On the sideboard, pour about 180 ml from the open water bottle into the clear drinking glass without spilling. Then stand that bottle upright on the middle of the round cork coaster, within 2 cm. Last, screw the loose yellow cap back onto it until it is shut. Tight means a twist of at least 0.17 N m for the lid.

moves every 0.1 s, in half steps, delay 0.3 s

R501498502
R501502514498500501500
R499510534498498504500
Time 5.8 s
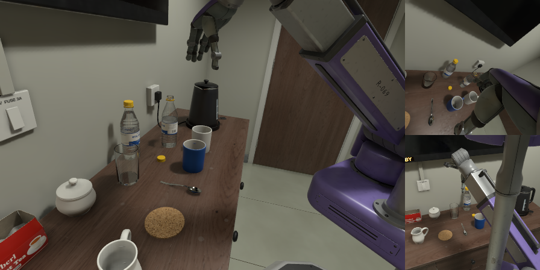C525 R501515388500600500448500586093t515490622i521603619m504605623r487605619l472601598e539479369

R498520561495498507500
R496526585490496510500
R496532601488496514500
R496534606488494517500
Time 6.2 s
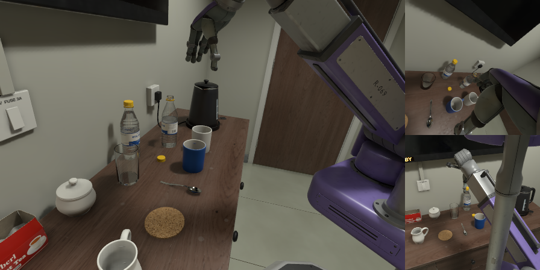C525 R500517392499600499448500585093t515490622i521603619m504605623r487605619l472601598e539480372

R496534606487494518500
R495534609486494521500
R497536611485492523500
R495536609483492524500
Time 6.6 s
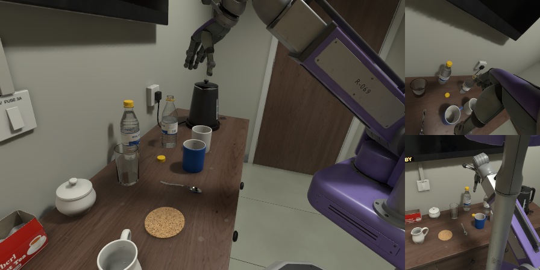C525 R498523412489599490444502583093t515490622i521603619m504605623r487605619l472601598e543486391

R495538609483492524500
R494542607483492524500
R493548606482492525500
R492554602482494525500
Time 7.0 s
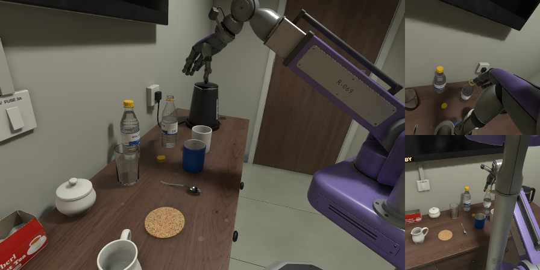C525 R496531434475594477439503579093t515490622i521603619m504605623r487605619l472602598e548495414

R491562597483494524500
R487570590485494523500
R484580579485494520500
R481588566485494520500
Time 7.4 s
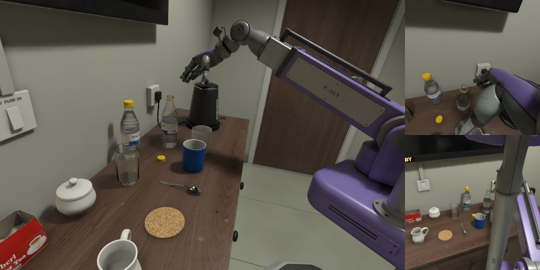C525 R494541455462585463434503575093t515490622i521603619m504605623r487605619l472602598e552507438

R481596546487494518500
R482600525490496516500
R484590505492496512500
R488570494493498508500
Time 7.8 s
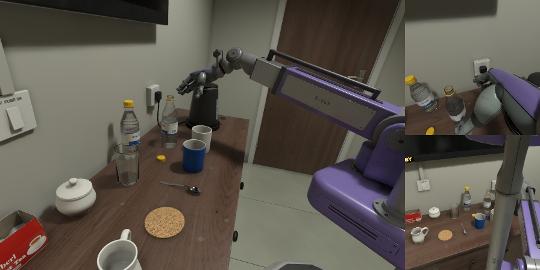C525 R489558470453574452430502571093t515490622i521603619m504605623r487605619l472602598e553525457

R494540492
R499516496
R502502499
hold
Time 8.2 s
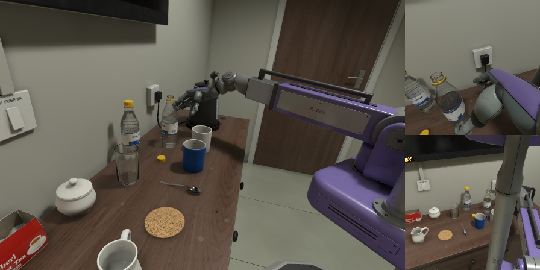C525 R486575470449567446428501569093t515490622i521603619m504605623r487605619l472602598e552543463

hold
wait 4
R504496499
R504494499
hold
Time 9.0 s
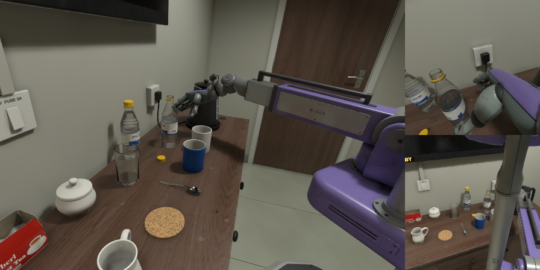C525 R485576470449567446428500569093t515490622i521603619m504605623r487605619l472602598e551545462

hold
R502500499
R494510492t500504500i500497501m500496500r500496500l500498501
R483522483t500505500i500496501m500495500r500495500l500497502
R475534472i500496501m500495500
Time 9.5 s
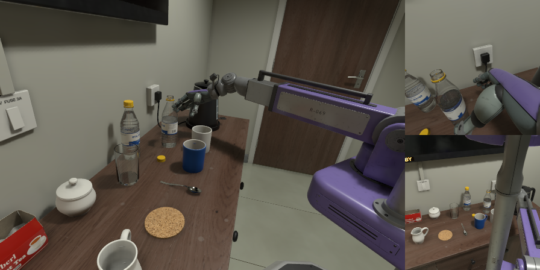C525 R486575470449567446428500569093t515490622i521603619m504605623r487605619l472602598e551545462

R468540467500500503500t500504500m500496500r500497500
R466544464r500498500l500498501
R466542464
R471534467i500499501
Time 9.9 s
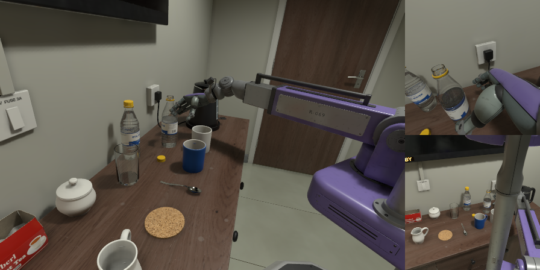C525 R482580467449567446428500569090t515495622i521600620m504601623r488601620l472599600e549549459

R479524474t500502500i500497501m500498500r500498500l500499501
R489514486t500500499i500499501m500499500r500500499l501500500
R498504494t500499500m500501500r500501500
Rt500499500m500501500r500501500
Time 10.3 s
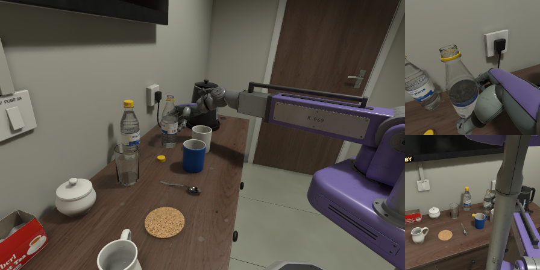C525 R475589459448566446428500569086t515497622i521599620m504598623r488599620l472597601e543556454

R503496500
Rl499500500
hold
hold
Rt500504500i500497501m500497500r500497500l500498501
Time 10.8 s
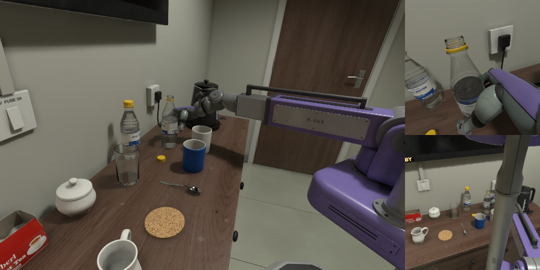C525 R473591457448566446428500569086t515497622i521598621m504598623r488599619l472597601e541558452

Rt500507500i500494502m500493500r500493500l501495502
Rt500510500i500491502m500490500r500490500l501492503
Rt500511500i500489501m500489500r500489500l500491503
Rt500510500i500489501m500489500r500489500
Rt500508500i500489500m500489500r500489500l500495502
Rt500499500i500501500m500489500r500489500l500496501
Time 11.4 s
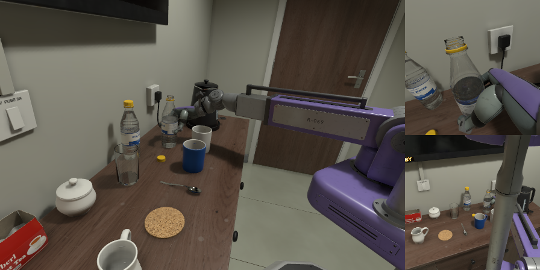C525 R473591458448566446428500569070t515505622i521591623m504590623r488591619l472591603e541558452

Rt500501500i500498500m500500499r500497500l500495502
Rt500508499i500497500m500501499r500499500
Rt500516499i500491500m500501499r500503500
Rt500513499i500493500m500498500r500500499
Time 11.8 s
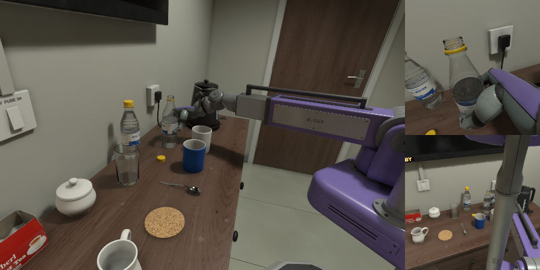C525 R473591458448566446428500569060t515507622i521584623m504581623r488578620l472584606e541558452

Rt500515498i500488500m500492500r500498500l501497500
Rm500491500l501495501
Rm500492499l500495501
Rt499515497r500498500
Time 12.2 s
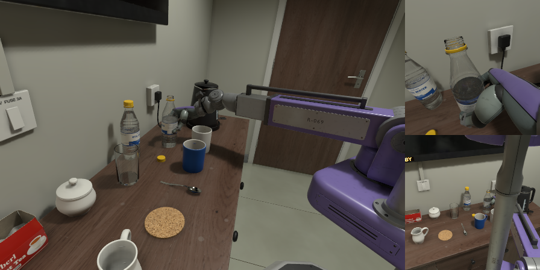C525 R473591458448566446428500569056t516511622i521582623m504583623r487580619l472581607e541558452

R502496499
R502480496
R503460487
R504446461
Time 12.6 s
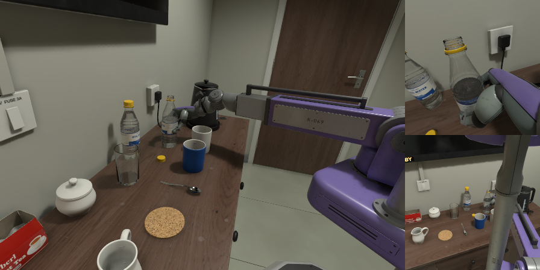C525 R473591458448566446428500569053t516512622i522580623m504581623r487578620l472576608e541558452

R506444431t502514497i499491499r500497500
R505456404
R505472391500498500500
R504486387
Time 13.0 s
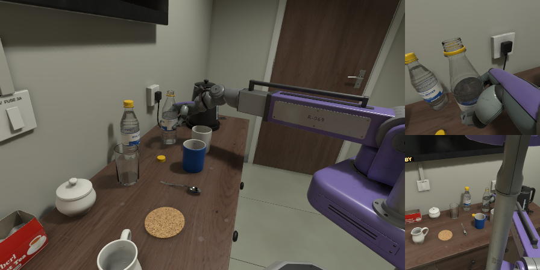C525 R473583452448567446428500569052t514513622i521580623m504581623r487578620l472575608e542553449

R504494387495496497500
R504498394486494488500
R502500401478490479500
R501500412474488474500
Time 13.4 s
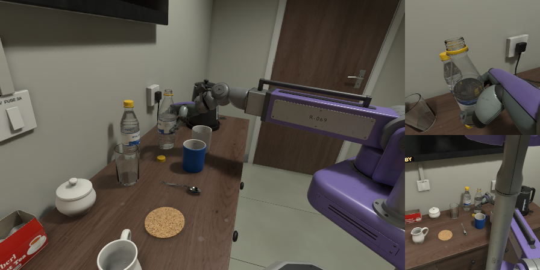C525 R474579430449567446428500569052t515513622i521579623m504581623r487578620l472575608e544548431

R500498423472486474500
R499498432470486473500
R500500436472486471500
R498500437473486473500
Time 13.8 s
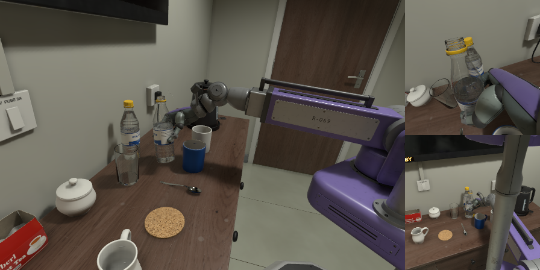C525 R474579409462564433425521563052t515513622i521579623m504581623r487578620l472575608e541545419

R499502434472486474500
R499504434472486474500
R500508433473486473500
R500514430474488474500
